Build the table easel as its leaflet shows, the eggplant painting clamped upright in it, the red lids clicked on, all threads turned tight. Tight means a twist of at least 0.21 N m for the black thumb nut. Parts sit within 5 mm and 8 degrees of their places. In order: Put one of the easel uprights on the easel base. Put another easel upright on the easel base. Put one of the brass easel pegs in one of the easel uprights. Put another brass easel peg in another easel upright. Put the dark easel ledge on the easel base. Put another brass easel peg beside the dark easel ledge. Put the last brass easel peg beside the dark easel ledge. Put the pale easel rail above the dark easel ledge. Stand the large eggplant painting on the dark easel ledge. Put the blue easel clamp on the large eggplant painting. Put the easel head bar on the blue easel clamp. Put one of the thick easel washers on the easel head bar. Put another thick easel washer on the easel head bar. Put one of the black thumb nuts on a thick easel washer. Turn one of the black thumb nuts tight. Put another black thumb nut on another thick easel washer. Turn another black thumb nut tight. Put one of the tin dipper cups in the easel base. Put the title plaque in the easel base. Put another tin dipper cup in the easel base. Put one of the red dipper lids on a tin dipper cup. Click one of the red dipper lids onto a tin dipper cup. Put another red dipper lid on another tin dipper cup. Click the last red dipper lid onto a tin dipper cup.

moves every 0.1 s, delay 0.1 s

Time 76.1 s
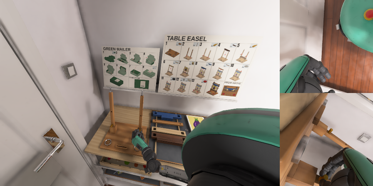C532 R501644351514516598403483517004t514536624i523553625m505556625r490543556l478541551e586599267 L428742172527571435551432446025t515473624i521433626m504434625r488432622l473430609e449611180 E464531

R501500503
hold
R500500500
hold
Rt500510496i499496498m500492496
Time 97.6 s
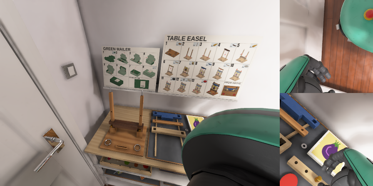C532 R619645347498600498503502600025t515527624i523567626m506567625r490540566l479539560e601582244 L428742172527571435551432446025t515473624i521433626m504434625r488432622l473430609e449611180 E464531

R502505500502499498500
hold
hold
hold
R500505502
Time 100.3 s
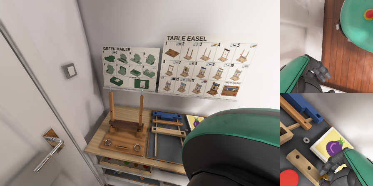C532 R620655349500600500501500600004t516537624i524554625m505557625r490540563l479539556e599586247 L428742172527571435551432446025t515473624i521433626m504434625r488432622l473430609e449611180 E464531

Ri498493497m500493496r500500497l500500498
Rt501513495r500500497l500500498
R500498500m500492496l500500498
R500495500t501514495r500501497l500501498
R497491500i498492497l500501498
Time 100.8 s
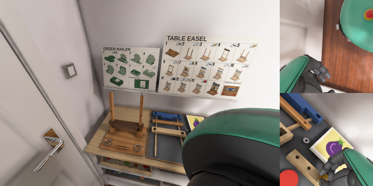C532 R620654349500600500501500600004t516537623i524554625m506557625r490540559l479540553e599585247 L428742172527571435551432446025t515473624i521433626m504434625r488432622l473430609e449611180 E464531

R493486501500499499500
R484481502500497497500
R473477504501495495500t500514495r500501499l500501499
R461476506502492493500
R450478507503490491500
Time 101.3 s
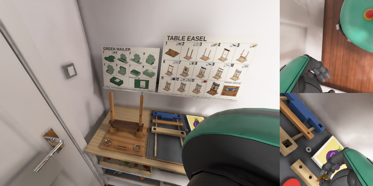C532 R609644351507600502494498600004t515537623i524554625m506557625r490541557l478541551e599584243 L428742172527571435551432446025t515473624i521433626m504434625r488432622l473430609e449611180 E464531

R443480506504489490500r499501499l500501500
R440481504504488489500
R438482503504487489500
R438484501504487489500
R438485499505487489500
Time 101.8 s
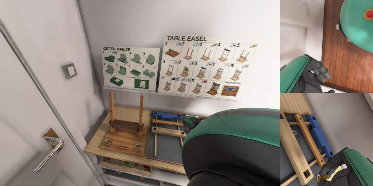C532 R577634353526596513470495595004t515537623i524554625m506557625r490542556l478542551e595588243 L428742172527571435551432446025t515473624i521433626m504434625r488432622l473430609e450611180 E464531

R437486497505487489500
R437488496506487489500
R438489495506487489500e493511517
R438489493506486489500
R438490493507486488500
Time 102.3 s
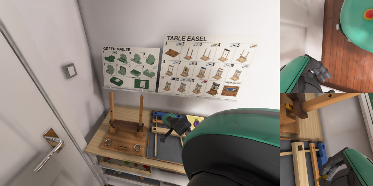C532 R543627351541586532447494584004t515537623i524554625m506557625r490542556l478542551e590595251 L428742172527571435551432446025t515473624i521433626m504434625r488432622l473430609e449611180 E464531

R438492492507486488500
R438492492507485488500
R438493492508484488500
R438493492508484489500
R438494492508484488500
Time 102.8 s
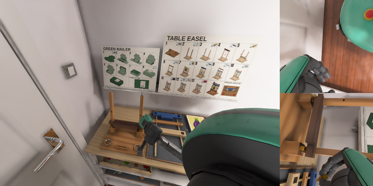C532 R510622348547569556425498566004t515537623i524554625m506557625r490542556l478542551e578604265 L428742172527571435551432446025t515473624i521433626m504434625r488432622l473430609e449611180 E464531

R438495494509484488500
R438495496510483488500
R438495497510482487500
R439494500510481486500
R440494505511480486500
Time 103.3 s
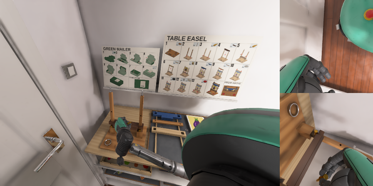C532 R476618347539544581409510539004t515537623i524554625m506557625r490542556l478542551e559609278 L428742172527571435551432446025t515473624i521433626m504434625r488432622l473430609e449611180 E464531

R444494509511480487500
R450495513510482488500
R460496516509484489500
R471498516507487492500
R483499514504492495500t499514495m500491496r500501500
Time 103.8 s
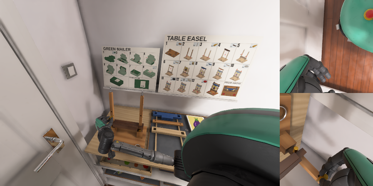C532 R451614354520520596404526514004t515537623i524554625m506557625r490542556l478542551e546606290 L428742172527571435551432446025t515473624i521433626m504434625r488432622l473430609e450611180 E464531

R492501510501496498500
R498501506
R500500502500499500500
hold
hold
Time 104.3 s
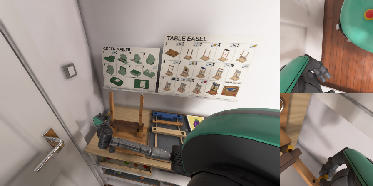C532 R448614357516518597405528511004t515537623i524554625m506557625r490543556l478542551e544605292 L428742172527571435551432446025t515473624i521433626m504434625r488432622l473430609e449611180 E464531

hold
R501501502499499501500
R502502503499498501500
R503502505500497500500
R503502506500497500500
R502501505
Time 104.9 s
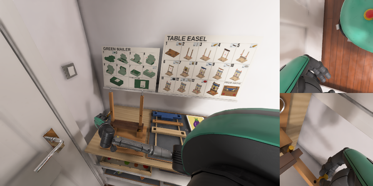C532 R449615358513519597404527508004t515537623i524554625m506557625r490543556l478542551e547605293 L428742172527571435551432446025t515473624i521433626m504434625r488432622l473430609e449611180 E464531

R501500503
hold
hold
R500500500
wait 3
R500500501500499500500
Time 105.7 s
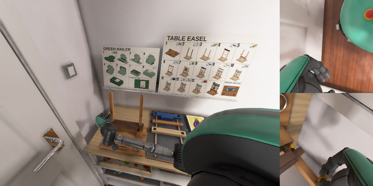C532 R449615360512519597404527507004t515537623i524554625m506557625r490543556l478542551e548604294 L428742172527571435551432446025t515473624i521433626m504434625r488432622l473430609e449611180 E464531

R500500502
R501499504
R501500505
R501501507
R501501508
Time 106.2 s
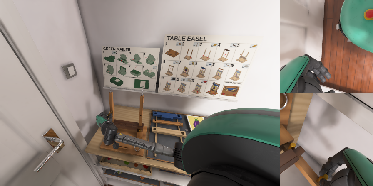C532 R449616362511519597404527506004t515537623i524554625m506557625r490543556l478542551e548604295 L428742172527571435551432446025t515473624i521433626m504434625r488432622l473430609e449611180 E464531

R502501509
R502502507
R501502505
hold
hold
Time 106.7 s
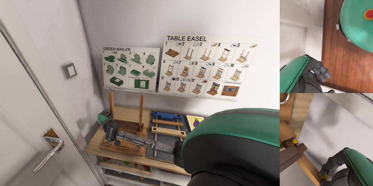C532 R450616365511519597404527506004t515537623i524554625m506557625r490543556l478542551e548603296 L428742172527571435551432446025t515473624i521433626m504434625r488432622l473430609e449611180 E464531

hold
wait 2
Rt500511497i499494498m500492496
Rt500504499i499498499m500497499
Rt500500499i500501500m500501500
Rt500499500i500502500
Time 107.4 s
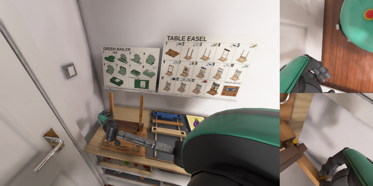C532 R450616365511519597404527506006t514535624i524554625m506558625r490543556l478542551e548603296 L428742172527571435551432446025t515473624i521433626m504434625r488432622l473430609e449611180 E464531

Rt500499500i500502500m500502500
Rt500498500i500502500m500502500
Rt500495500i500506500m500505500r500500501l500500501
Rt501494500i500509500m500506500r500499502l501498503
Rt501496500i500507500m500504500r500498506l501497504
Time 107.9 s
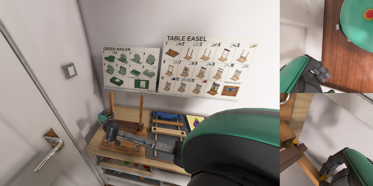C532 R450616365511519597404527506017t514530624i524561625m506564625r490542557l478541552e548603296 L428742172527571435551432446025t515473624i521433626m504434625r488432622l473430609e449611180 E464531

Rr500499504l500499504
Rl500500503
Rt500500501r500500502l500500503
hold
Rr500500502
Rm501500500r500500502l501500501
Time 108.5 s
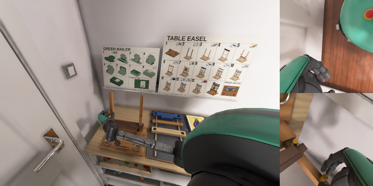C532 R450616365511519597404527506021t515529625i524565625m506565626r490541564l478540558e548603296 L428742172527571435551432446025t515473624i521433626m504434625r488432622l473430609e449611180 E464531

Rt500498500i500502500m501502500r500500502l501500501
R500499498
R499498495r500499501l500499501
R500498489500500501500r500499501
R501498483501502502500
R508499477502505505500
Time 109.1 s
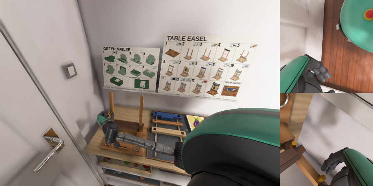C532 R450616361512519597404525507025t515527625i524567625m507567626r490540566l478539560e549604293 L428742172527571435551432446025t515473624i521433626m504434625r488432622l473430609e449611180 E464531

R516502474503509509500
R526506474504515513500e512511470
R535509475505520517500e513510467
R544513477507523520500e514508466
R549515480508525522500e513505468
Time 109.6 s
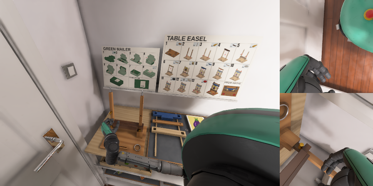C532 R467620347535518592407498536025t515527625i524567625m507567626r490540566l478539560e555609278 L428742172527571435551432446025t515473624i521433626m504434625r488432622l473430609e450611180 E464531

R552517484509526522500e510503473
R554518487509527522500
R555519490509527521500
R556519493509527521500
R557519496509527521500
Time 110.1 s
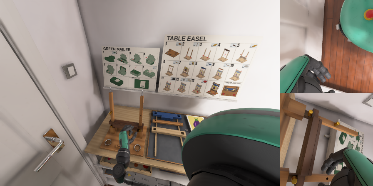C532 R497630340566527570443458570025t515527625i524567625m507567626r490540566l478539560e560610265 L428742172527571435551432446025t515473624i521433626m504434625r488432622l473430609e449611180 E464531

R557518498509527520500
R558518500509527519500
R560518501509527519500
R560517503509527519500
R560516504509527519500
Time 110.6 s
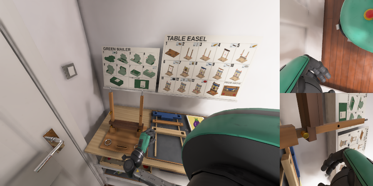C532 R529640338580545539501434575025t515527625i524567625m507567626r490540566l478539560e562610259 L428742172527571435551432446025t515473624i521433626m504434625r488432622l473430609e449611180 E464531

R561515505509527519500
R562514506509527519500
R562512507509528519500
R563511507509528519500
R563509507509528519500
